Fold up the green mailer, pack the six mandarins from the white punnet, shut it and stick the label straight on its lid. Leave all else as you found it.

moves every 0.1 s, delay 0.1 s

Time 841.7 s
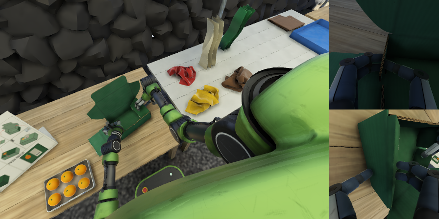C560 R458706369451578462445438444045t500469632i512532634m488529630e520645306 L409706338440554559571503570000t500505626i512492631m488491630e446655210 E471560

R503506500t500502499i500498499m500496499
R503505501t500504497i500496497m500492499
R503505501t500506496i500495496
R503505501i500495496m500492499
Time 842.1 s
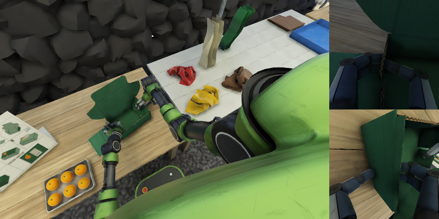C560 R459707370451578461445438445039t500472630i512530632m488527630e519644307 L409706338440554559571503570000t500505626i512492631m488491630e446655210 E471560

R502505501t500506497i500494497m500491498
R502505502t500505498m500491498 Lt500485490m500517489
R502505502t500505499i500495499m500492498
R502505502499500501500t500504499i500496499m500492498
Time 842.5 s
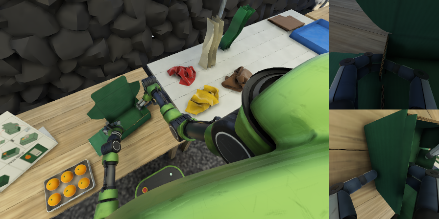C560 R459709370451578461445438444027t500479626i512524629m488522629e519644308 L409706338440554559571503570000t500505627i512492631m488491630e446655210 E471560

R503506502t500504499i500495499m500491498
R503506503t500504499i500494499m500490498
R503506503500500500500t500504499i500494499m500489498
Rt500504499i500493498m500488497
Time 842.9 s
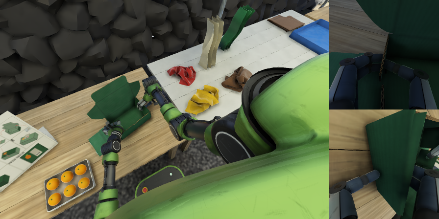C560 R460710371451578460445437445021t500484625i512523629m488521630e519644309 L409706338440554559571502570000t500505627i512492631m488491630e446655211 E471560

Rt500504499i500492498m500487496
Ri500492498m500487496
Rt500504499i500492498m500487496
R502502501t500505498i500492498m500487496
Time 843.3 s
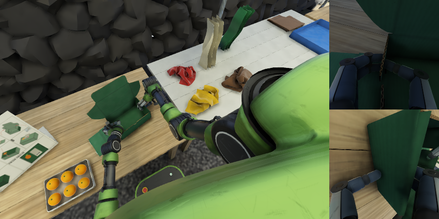C560 R460710371451578460445437445017t500486625i512521629m488519630e519644309 L409706338440554559571503570000t500505627i512492631m488491630e446655211 E471560

Rt500506498i500491498m500487496
Rt500506497m500486495
Rt500507497i500491497m500486495
Rt500508496i500491497m500486495
